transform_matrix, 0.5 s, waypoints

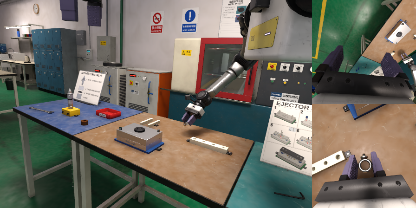R 264 -424 88, 50 51 -70, 73 -68 4, 35. L 568 132 521, 4 -4 -100, -8 -100 4, 94. Base. Camera 289 629 439, 15 -96 -24, -98 -16 6
right matrix: 0.456 0.733 0.505 0.264 0.532 -0.679 0.506 -0.424 0.713 0.038 -0.700 0.088; gripper: 0.035
left matrix: 0.996 -0.082 0.039 0.568 -0.080 -0.996 -0.044 0.132 0.042 0.041 -0.998 0.521; gripper: 0.094
base: 0.000 0.000 0.000

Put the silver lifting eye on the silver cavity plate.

right matrix: 0.210 0.967 0.143 0.304 0.876 -0.251 0.412 -0.398 0.435 0.039 -0.900 0.092; gripper: 0.000
left matrix: 0.996 -0.082 0.039 0.568 -0.080 -0.996 -0.045 0.133 0.043 0.042 -0.998 0.522
